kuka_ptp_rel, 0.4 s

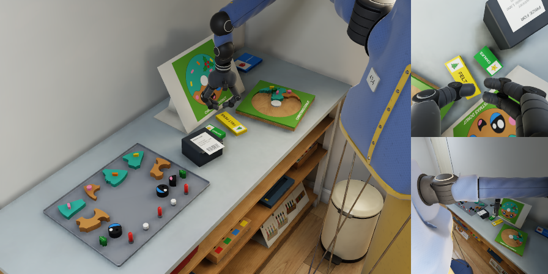R joints 94 96 -118 120 -68 -13 121, 419 -639 110, 2 0 -100, 99 -16 2, 14, tips 0 -19 159, 15 17 160, -15 17 160. Torso joints 859. Camera 851 950 1276, -18 -76 -63, -98 22 1

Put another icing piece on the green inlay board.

PTP_REL {A1 -1.34, A2 -12.18, A3 1.55, A4 -5.73, A5 1.36, A6 3.26, A7 -14.33}
